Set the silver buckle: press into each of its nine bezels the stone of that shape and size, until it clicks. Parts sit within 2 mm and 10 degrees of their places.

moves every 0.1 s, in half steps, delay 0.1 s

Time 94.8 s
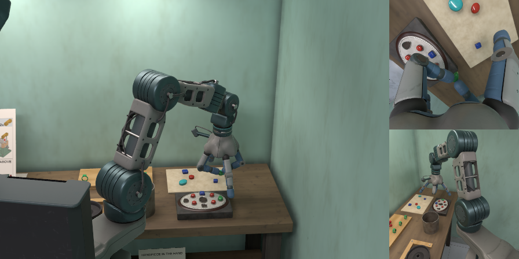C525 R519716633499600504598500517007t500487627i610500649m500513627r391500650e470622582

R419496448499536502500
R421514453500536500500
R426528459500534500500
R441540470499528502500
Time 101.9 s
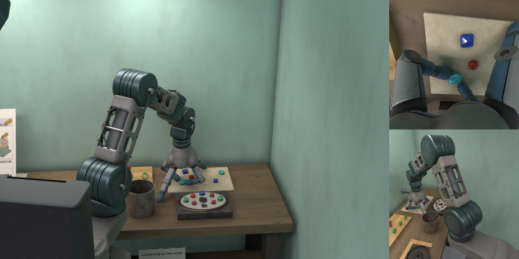C525 R492738656502600503581500441023t500479627i626500636m500521627r374500636e460630605

Rt500505500m500495500
Rt500500499m500499500
Rt500500499i497500503m500498498r504500504
Rt500501498i493500506m500497497r506500506
Ri493500507
hold
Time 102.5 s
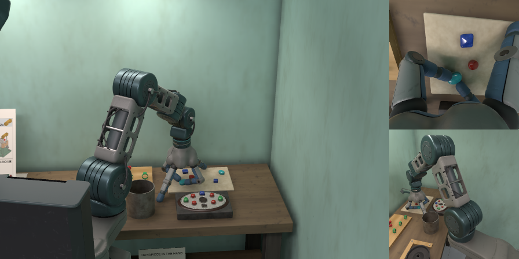C525 R492738656502600503581500441017t500482627i625500637m500518627r374500637e460630605

Rr507500507
Ri493500507
R498506499m500499500
R498498499t500501500i492500506r507500507
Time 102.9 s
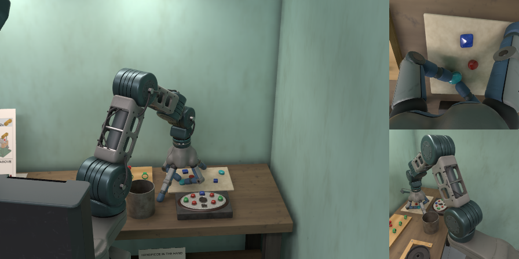C525 R492737656502600503581500441015t500483626i624500638m500517626r375500638e460630605

R498486496i492500506
R498470496500496500500i493500506r508500506
R495454492500492500500i493500505r506500505
R493442489500484500500i493500505
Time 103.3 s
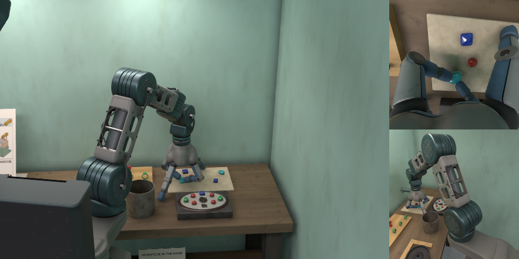C525 R492733656502600503582500443015t500483627i617500644m500517627r383500645e458627602

R493436481500476500500i493500505r505500503
R495434466500470500500i495500504r501500501e488472448
R499434452500466500500i497500502e490472437
R510448438500464500500r502500501
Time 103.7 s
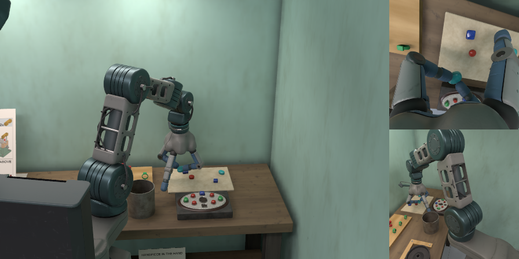C525 R490721652502600503590500456015t500483627i610500649m500517627r388500648e456623594

R521468428500464500500r499500499
R536494423499464502500i501500499
R545516427499464502500r501500501
R550532435499464502500r503500502
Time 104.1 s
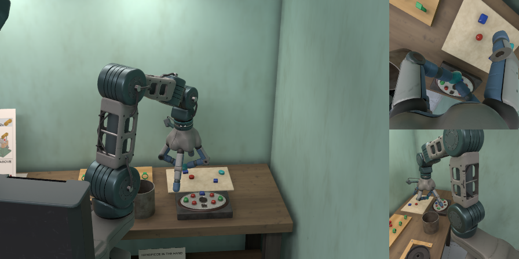C525 R496714635501600505599500485015t500483627i609500649m500517627r386500647e456619579

R549538443498466499500r502500501
R544536452498470499500r499500499
R533534462500476500500r501500500
R521530473500484500500
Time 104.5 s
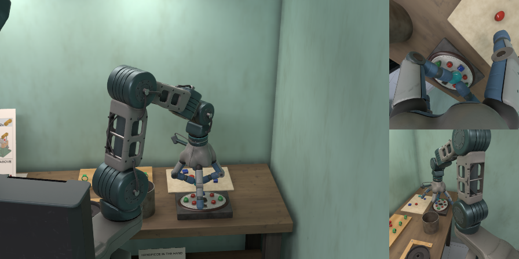C525 R506722623500600504600500509015t500483627i610500649m500517627r388500648e463619577

R512524484500492500500
R504512493
R501504498
hold
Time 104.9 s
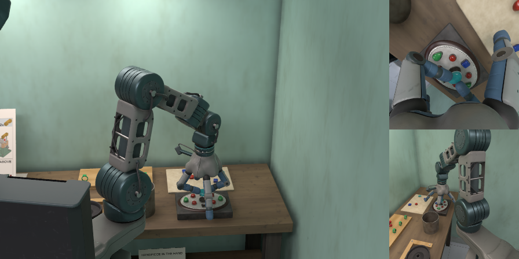C525 R508726620499600504599500515015t500483627i610500649m500517627r390500649e466620577

hold
R500508500t500502499i501500500m500497498
R500518500t500504497i498500501m500494495r502500502
R500520500t500505496i494500504m500492494r505500503
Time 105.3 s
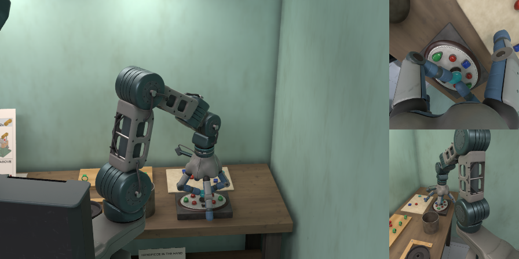C525 R508728620499600504599500515015t500483627i610500649m500517627r390500649e466620578

R500518500501498498500i493500504r507500504
R500516500i492500504r507500504
R500512500500500500500i494500503r507500504
R499510502t500505496i494500503m500491493r506500503
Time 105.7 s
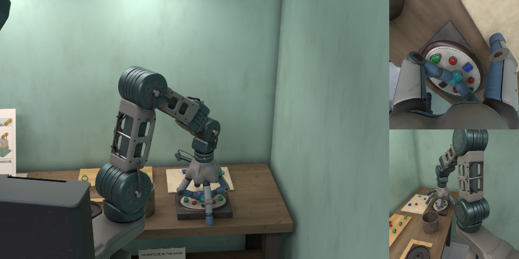C525 R508731620500600504599500515015t500483627i603500653m500517627r397500653e467620579

R499512502
R497514501
R497518501
R497520501
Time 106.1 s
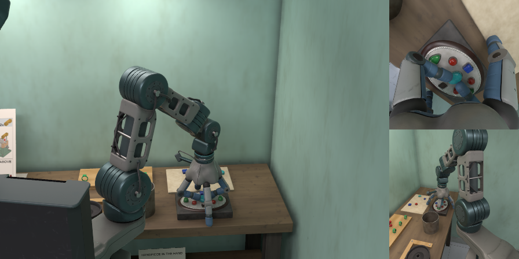C525 R508732620500600505599499515015t500483625i598500655m500517626r402500655e468621579

R498524499
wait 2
R498520499t500504499m500493497r501500500
Rt500501500m500498499r501500500
R497518501t500499500m500501500r499500500
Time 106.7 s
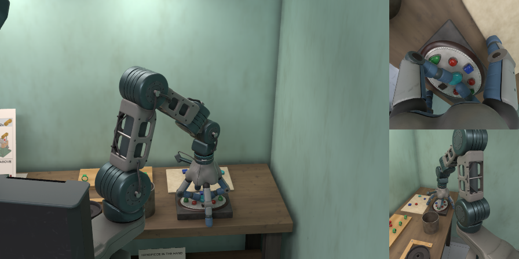C525 R508732620500600505599499515016t500483624i598500655m500518624r402500655e468621579

R497514501t500496501m500503501r499500500
R499510502m500503501
R499502502
R500496500m500503503r501500500
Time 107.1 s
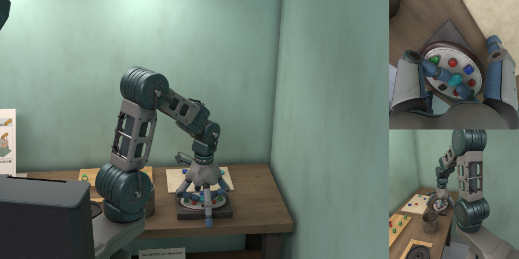C525 R508733620500600504599500515021t500480625i598500655m500519622r401500655e468621580

R500490500t500500499m500503502
R500484500m500501501
R499478502t500499500i512500494m500501501r489500494
R503476507t500498501i517500490m500501502r485500492
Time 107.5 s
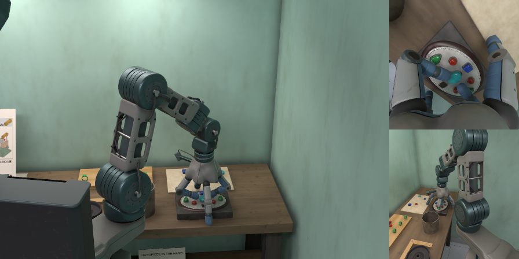C525 R508730620500600504599500515024t500479625i600500655m500522625r400500654e467620578

R504476512500498500500t500498502i517500489m500502502r481500488
R507480523500492500500i512500491r487500491
R509482534500482500500t500499501i511500491m500501501r489500491
R509488534500472500500r492500494
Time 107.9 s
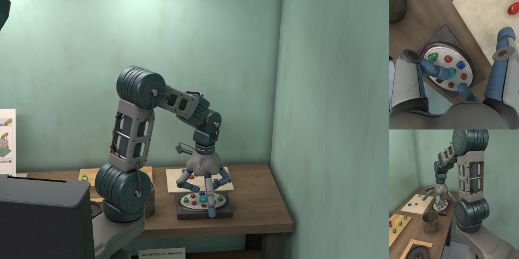C525 R509725625499600504598500522028t500477627i618500643m500524627r382500643e467620580

R511492532500466500500t500504501i506500495m500496501r494500495
R512494531500464500500t500501499i502500498m500498499r498500498
R511494532500462500500t500504500i502500499m500496500r499500499
R509496534500462500500t500502498i499500501m500497498r501500501
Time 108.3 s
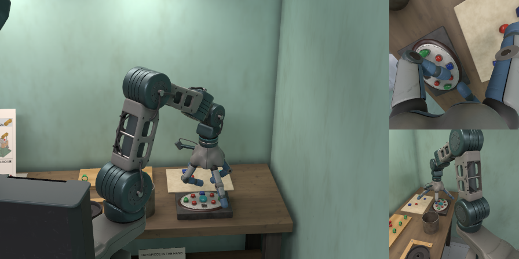C525 R512723632498600504588500547023t500479627i623500638m500521627r377500639e471622583

R508496533500462500500t500502501i501500500m500498501r499500499
R511498532500462500500t500501499i498500502m500497498r501500501
R511498532500462500500t500499501i501500499m500500501r499500499
R509498534501460498500t500500501
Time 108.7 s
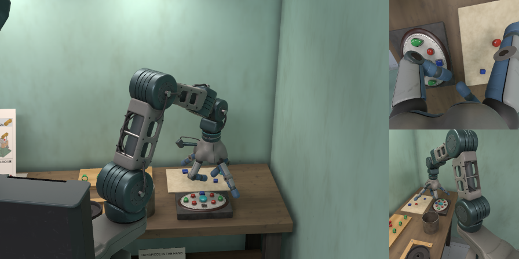C525 R513723638497600503574500567019t500481627i623500639m500518626r377500639e473624587

R509500534501460498500t500500501i501500499
R509500534500462500500
R511500532500462500500
R511502532500462500500
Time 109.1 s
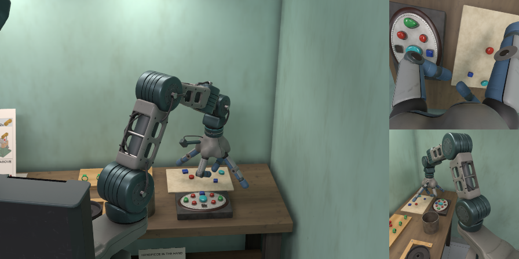C525 R516723645497600502551500586019t500481628i624500638m500519627r376500638e477627592

R511502532501462498500
R509504534501462498500
R508504533500464500500
R508504529500468500500
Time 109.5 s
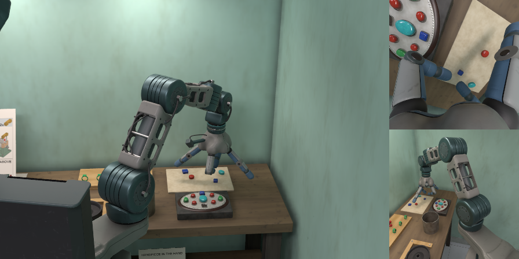C525 R518723653496600501521500598019t500481628i624500638m500519627r376500638e481633598

R508504526500472500500
R507506523501480498500
R506510518501490498500
R503508511500496500500
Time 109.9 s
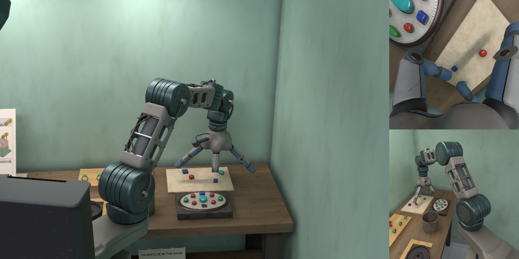C525 R519724658497600500506500600019t500481628i624500638m500519627r376500638e482636601

hold
hold
hold
R501510498501500498500
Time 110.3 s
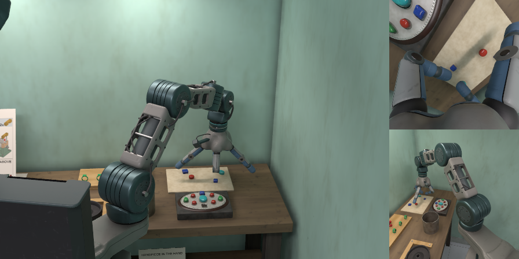C525 R519725659496600500505500600019t500481628i624500638m500519627r376500638e483637602

R503524499
R503536499
R502542501
R500540500
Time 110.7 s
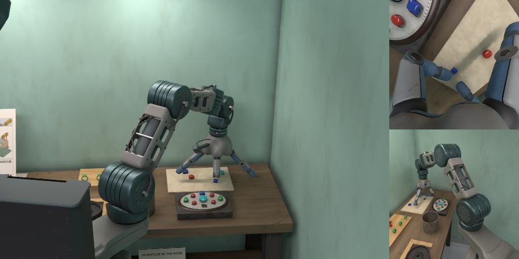C525 R520732659497600500505500600019t500481628i624500638m500519627r376500638e484639604

R500534500
R500526500
R498518499
hold
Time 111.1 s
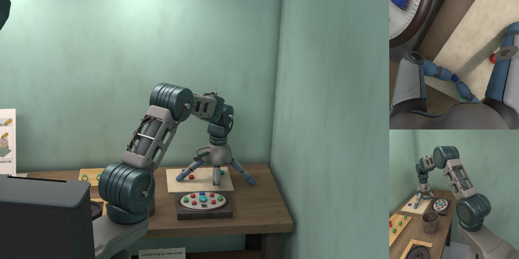C525 R520737659497600500505500600019t500481628i625500637m500519627r376500638e485641605

hold
Rr501500501
R500504500t500505500m500495500
hold
Rt500505500
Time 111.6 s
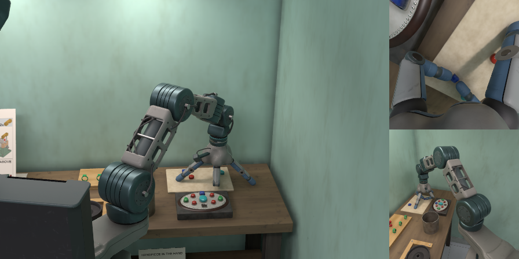C525 R520738659497600501505500600015t500483628i625500637m500517627r374500637e485641605

Rt500505500m500495500
R498504499t500505500m500495500
Rt500500499i498500502m500499499r502500502
Rt500501497i495500505m500498496r506500505
Ri494500506m500497496r506500506
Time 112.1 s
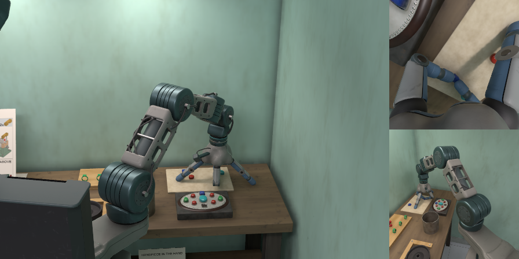C525 R520738659497600501505500600008t500487627i625500637m500514627r375500637e485641605

Rt500502498i493500506
Rt500502500i493500507m500497499r507500506
hold
Rr507500506
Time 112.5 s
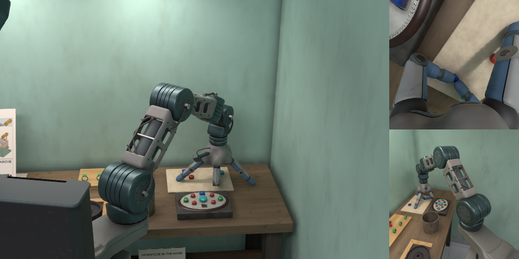C525 R520737659497600501505499600007t500487627i624500638m500513627r376500638e485641605

Ri492500507
R501502498r507500506
R500492496t500501499m500498498
R505482489500504500500i492500506
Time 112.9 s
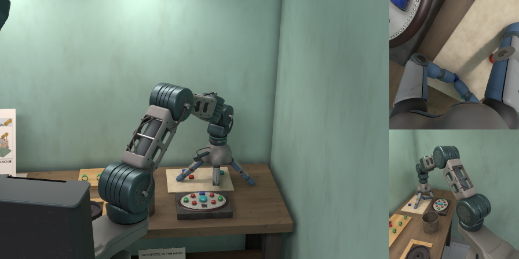C525 R520736658497600500505500600007t500488628i621500641m500513627r380500641e485640605

R506474478500510500500i494500505m500498499r507500505
R508470472501516498500r505500504
R505472470499522497500i496500503r504500503
R504476467498530499500i499500500r503500502
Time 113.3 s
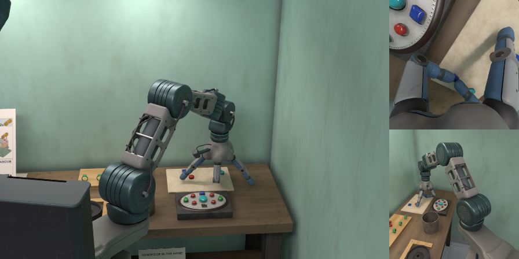C525 R521731653498600501516499599007t500488627i615500646m500513628r386500647e483635600

R502476463500536500500i501500499r501500500
R500476458500538500500i500500499
R499478457500538500500i499500501
R496482457500538500500
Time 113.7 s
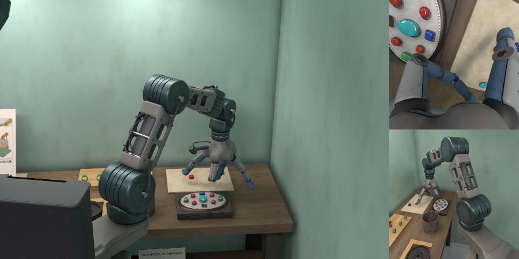C525 R521726646499600502539499592007t500488627i614500646m500513628r388500647e481631595

R494484456498538499500
R492486455497538501500
R492486455499538502500
R491488454500538500500i501500499r499500500
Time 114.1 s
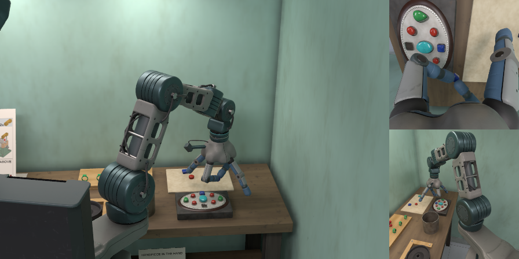C525 R520723635499600502567499575007t500488627i613500647m500513628r387500647e476625586

R488490455498538499500
R487492457497538501500
R485494456499538502500
R482496456500538500500
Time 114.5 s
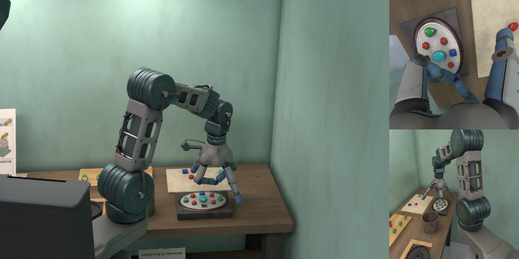C525 R518721627500600501583499556007t500488627i614500646m500513628r386500647e473622582

R480498457498538499500
R479502459497538501500e479490473
R479506461499538502500t500501500m500498498r499500499
R480510464500534500500
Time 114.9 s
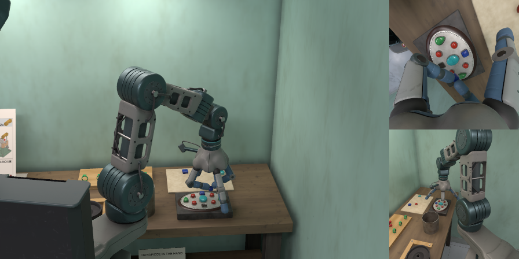C525 R513721617501600501596499530007t500488627i614500646m500513628r386500647e467620576

R479514473498530499500
R484518481497522501500
R489522488499514502500
R494518494500508500500t500500499
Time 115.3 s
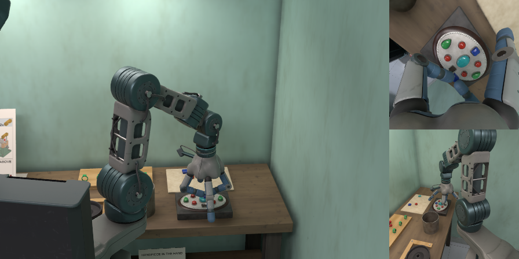C525 R509724612501600500600499510007t500487628i614500646m500513627r385500646e463619573

R497508498
Rt500501499
hold
hold
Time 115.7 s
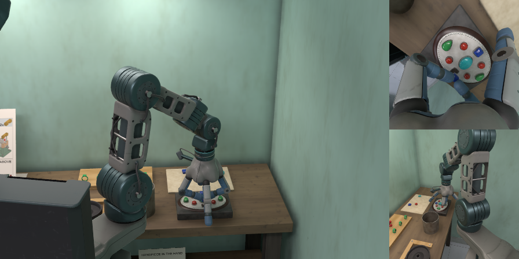C525 R509726612501600500600499507007t500487628i614500646m500513627r385500646e463619573

R502508501499500502500
R502516501
R502520501
R500520500
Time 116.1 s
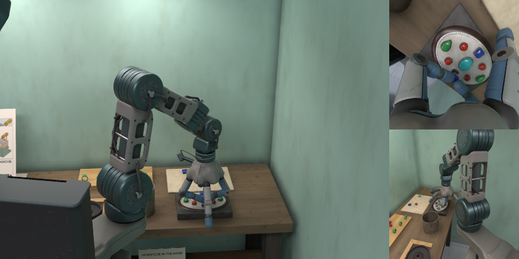C525 R509729612500600500600500507007t500487628i614500646m500513627r385500646e466619575

R500516500
R500512500
hold
hold
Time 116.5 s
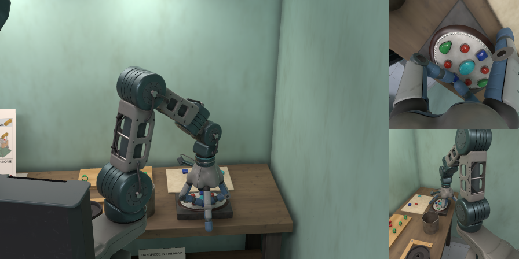C525 R509731612500600500600500508007t500487627i614500646m500513627r385500646e467620576

R500504500t500502499m500497498
Rt500503497i499500501m500495496r502500501
R500508500t500505496i495500504m500492494r506500504
R499512497t500506496i493500505m500491493r507500505
R499516497r507500505
R498520499499500502500r507500504
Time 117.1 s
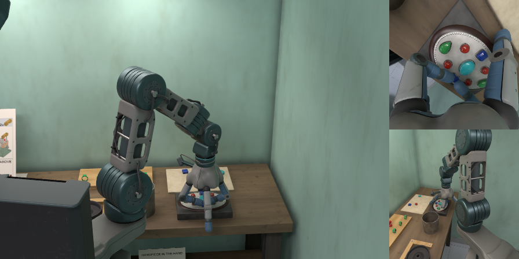C525 R509732612500600500600500508007t500487627i611500649m500513626r390500649e467620576

R499524497t500506496i496500502r506500504
R499526497
R499526497i494500504m500491496r505500502
Ri493500504r501500500
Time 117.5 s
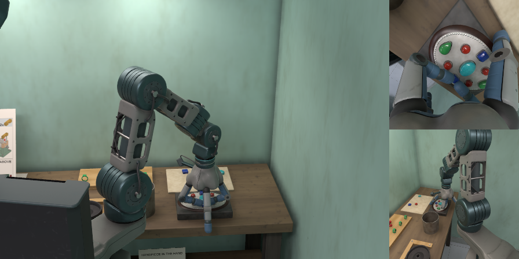C525 R509732612500600501600499508007t500487625i610500649m500513624r397500653e467620577

hold
Ri494500504r503500501
Rt500505499i496500503m500493498
Rt500502499i498500501m500498499r501500501
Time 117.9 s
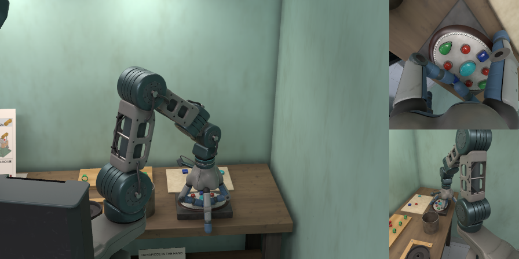C525 R509732612501600501600499508007t500487625i610500650m500513624r400500654e467620576

R499522497t500499500i500500499m500501500r498500499
R499518497t500496501i499500500m500503501
R499512497t500496502
R501506498i499500501m500503502
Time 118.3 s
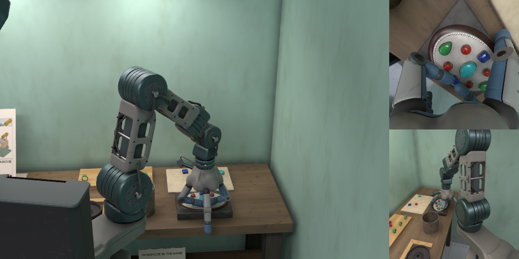C525 R509733612500600501600500508009t500486622i612500648m500514621r399500654e468620577

R500498500m500503502
R500492500t500497503
R500488500i497500502m500500501
R500482500i496500503
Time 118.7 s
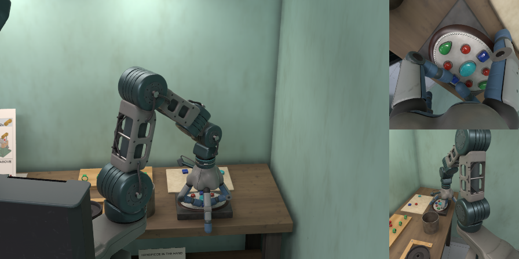C525 R509732612500600500600500508015t500483625i611500648m500517624r399500654e467620576

R500480500i500500501r497500499
R500486500t500499501i507500495m500501502r489500493
Rt500498501i510500492m500502502r485500491
Rt500498502i507500494m500503503r486500490
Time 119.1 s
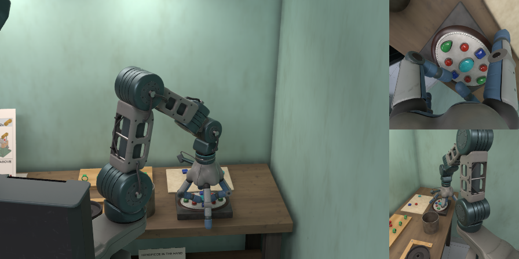C525 R509729612500600500600500508017t500482626i615500646m500517625r390500649e466619575

Ri506500495r488500491
R500500500i506500495r492500493
R500494507r494500495
R499486513i504500497
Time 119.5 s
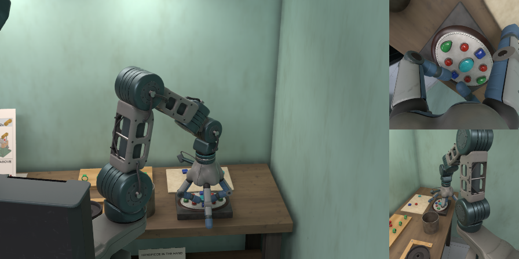C525 R509729612500600500600500508020t500481627i622500640m500519627r378500640e465619575

R498488518500492500500r498500498
R498492518500484500500
R499496513500476500500
R499498509500470500500
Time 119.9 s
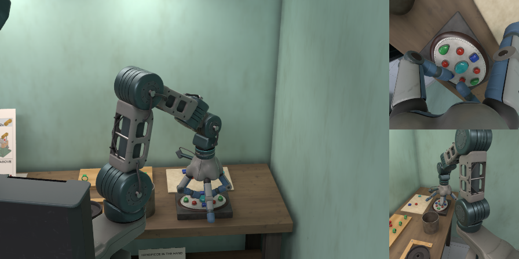C525 R509726616500600500598500518020t500481627i624500639m500519627r376500638e465619576

R500500507500466500500
R500500507500464500500
R499500506502464501500
R498500503502464501500
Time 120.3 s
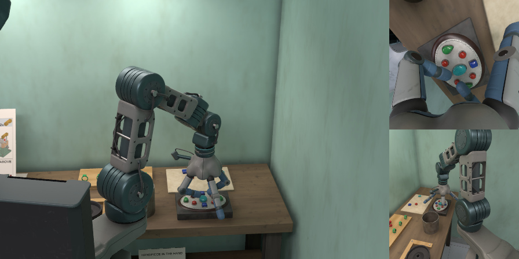C525 R508726617500600500590500543020t500481627i624500639m500519627r376500638e466620576

R501500503500464500500
R500500504500464500500
R500500504500464500500
R500500504500464500500
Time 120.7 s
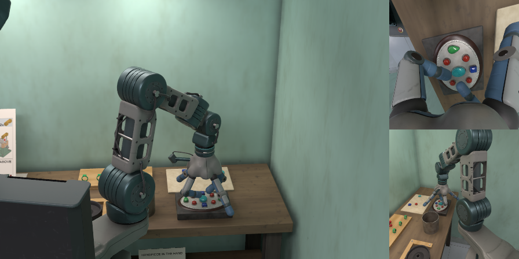C525 R508726618500600500577500563020t500481627i624500639m500519627r376500638e467620576

R500500504500464500500
R500500504500466500500
R500500504500466500500
R499502506500466500500
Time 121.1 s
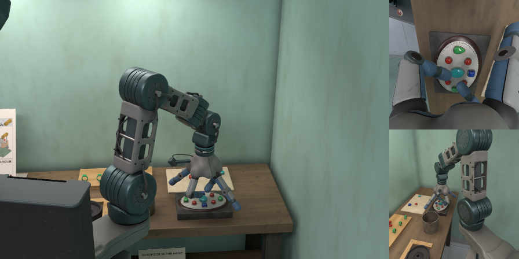C525 R508726619500600500558500582020t500481627i624500639m500519627r376500638e468620575

R500502507500470500500
R501504506500476500500
R500506504500482500500
R498506503500488500500
